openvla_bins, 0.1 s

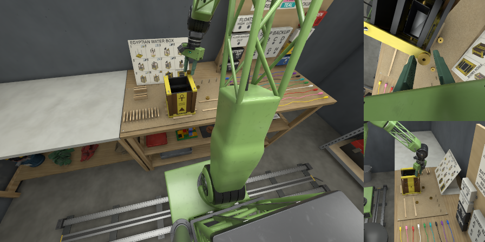R 39 -278 703, -15 71 68, -78 -51 37, 40. Camera 599, 0 -59 -81

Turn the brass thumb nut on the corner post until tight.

128 128 128 134 123 115 98
